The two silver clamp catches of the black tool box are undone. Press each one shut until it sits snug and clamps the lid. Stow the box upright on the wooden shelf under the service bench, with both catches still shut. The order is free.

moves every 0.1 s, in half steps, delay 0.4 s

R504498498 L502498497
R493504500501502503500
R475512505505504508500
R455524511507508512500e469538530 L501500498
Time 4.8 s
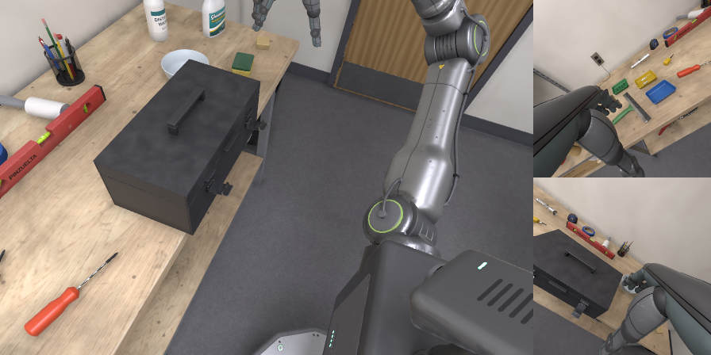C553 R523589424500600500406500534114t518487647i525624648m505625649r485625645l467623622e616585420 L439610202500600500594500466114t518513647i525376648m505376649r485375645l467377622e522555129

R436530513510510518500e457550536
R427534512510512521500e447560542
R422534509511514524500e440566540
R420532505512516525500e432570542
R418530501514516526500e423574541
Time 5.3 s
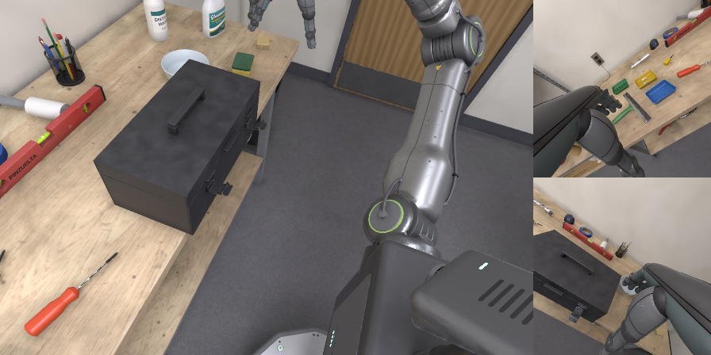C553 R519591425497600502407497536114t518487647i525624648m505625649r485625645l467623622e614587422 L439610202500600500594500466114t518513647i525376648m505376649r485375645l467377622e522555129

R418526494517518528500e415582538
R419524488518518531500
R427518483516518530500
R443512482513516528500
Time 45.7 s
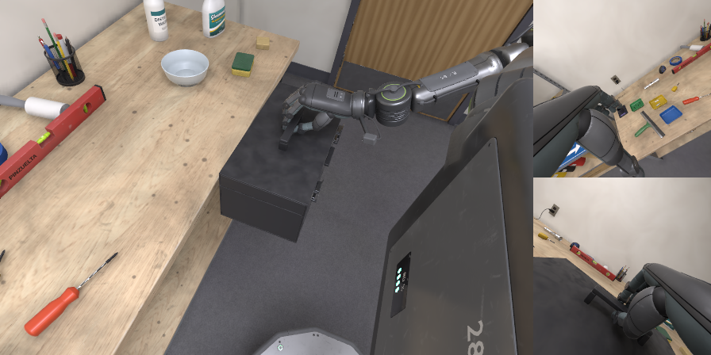C553 R530639404447583514419445521002t520538646i524560648m503557648r486558644l468558630e657574406 L439537203500600500594500466114t518513647i525376648m505376649r485375645l467377622e521481128

R503532495e492524512 L503542495e502544504
R503534495e493526510 L502544494e501544503
R503532495e492524512 L502542494e501544503
R503530495e491522513 L502542494e502542504
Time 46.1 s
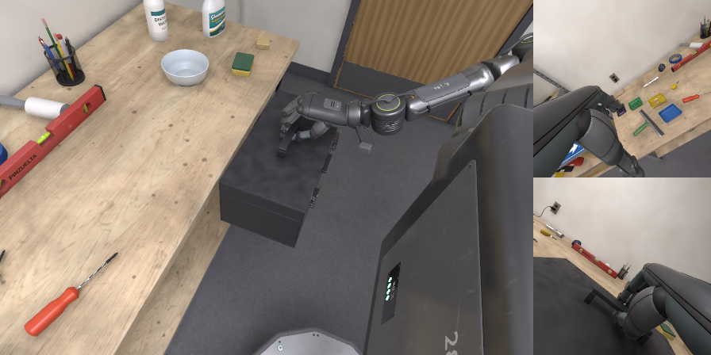C553 R530646404447583514419445521002t520538646i524559648m503557648r486558644l468558630e657581406 L439544203500600500594500466114t518513647i525376648m505376649r485375645l467377622e521488128

R503528495e490518515 L502538494e502540504
R503528495e491520513 L503538495e502540504
R503530495e492520512 L503538495e502540504
R503534495e493528510 L503544495e502544501
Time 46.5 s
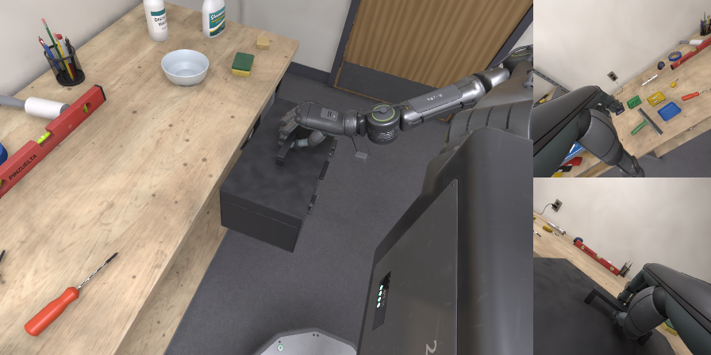C553 R530654404447583514419445521002t520538646i524559648m503557648r486558644l467558630e657589406 L439552203500600500594500466114t518513647i525376648m505376649r485375645l467377622e521495128

R503534495e492526512 L503544495e501544503
R502532494e491522513 L502542494e501544503
R502532494l501500500e492524512 L502544494e501544503
R503532495e492524512 L502542494e501544503
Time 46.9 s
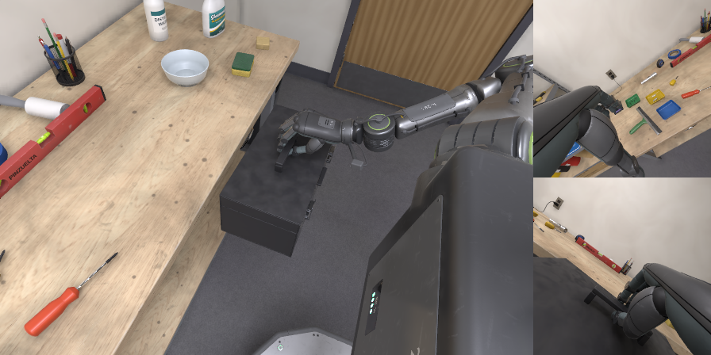C553 R530661404447583514419445521002t520538646i524559648m503557648r486558644l467558630e657595406 L439558203500600500594500466114t518513647i525376648m505376649r485375645l467377622e521502128

R503532495e492524512 L503542495e501542503
R502530497e491520513 L503540495e502542504
R502532497e493526510 L503542495e501544503
R502528497e491518513 L502540494e502540504
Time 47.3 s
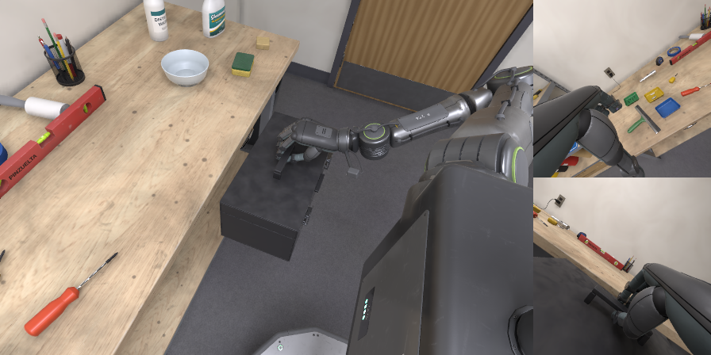C553 R530668404447583514419445521002t520538646i524559648m503557648r486558644l467559630e657603406 L439566203500600500594500466114t518513647i525376648m505376649r485375645l467377622e521510128

R503528495e491518513 L502538494e502540504
R502530494e492522512 L502540494e502542504
R503532495e491522513 L503542495e502542504
R503534495e492526512 L503544495e501544503
